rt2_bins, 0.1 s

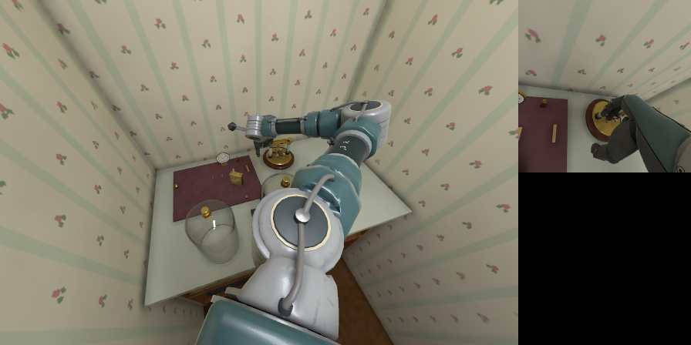R 251 -669 159, 0 -2 -100, 1 -100 2, 52, tips 15 14 124, 23 81 126, 6 80 125, -10 40 66, -21 39 60. Base. Head -73 49. Camera 73 -82 700, 20 -63 -75, -95 -30 0

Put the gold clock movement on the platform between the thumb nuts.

0 140 143 125 129 128 128 115 128 129 128 128 128 128 128 128 128 128 129 128 128 128 128 128 128 128 128 128
